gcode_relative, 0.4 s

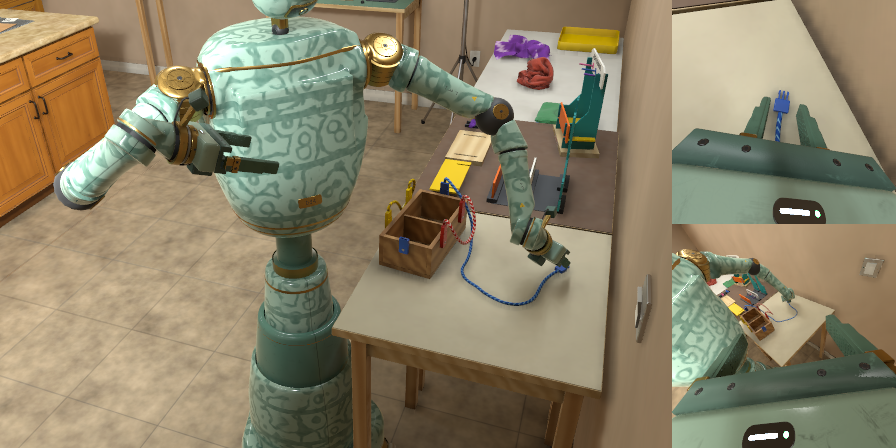R 413 -195 568, -7 93 -37, 100 8 0, 110. L 345 610 45, -13 70 -70, 98 18 1, 38. Base. Camera 1411 -478 1068, -78 33 -53, 41 91 -3

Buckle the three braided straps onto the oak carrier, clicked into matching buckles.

T2 G91 G1 X-3.2 Y13.8 Z-22.1 A0.0 B0.1 C0.7 S37.6
